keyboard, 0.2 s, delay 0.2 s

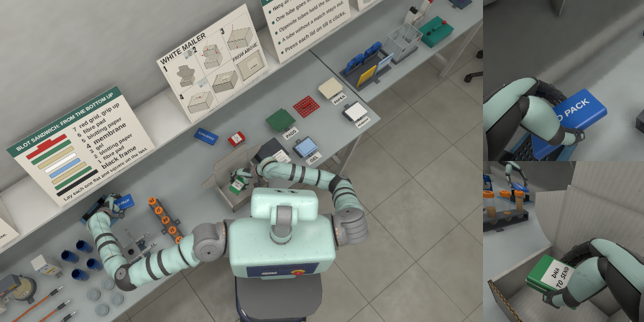R -77 1614 593, -31 86 -40, -80 -1 60, 45, tips 12 10 104, 17 67 105, 4 68 105. L -583 1615 511, 31 93 20, 42 5 -91, 51, tips 14 -11 104, 17 -75 106, 3 -74 105. Base. Camera 2524, -3 92 40, 100 4 0

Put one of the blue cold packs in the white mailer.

R> f28 x14 L> x15
